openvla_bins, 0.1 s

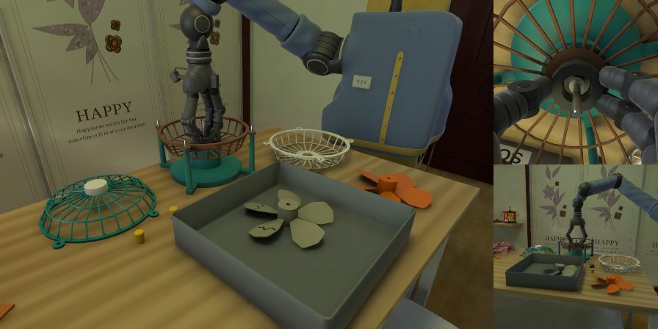R -114 -85 819, 0 90 43, 44 -38 81, 43, tips 0 -34 177, 15 31 178, -15 31 178. Base. Camera 384, -1 -90 -43

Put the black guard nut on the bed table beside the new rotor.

128 128 128 128 95 112 47 128 128 128 128 128 128 128 128 128 128 128 128
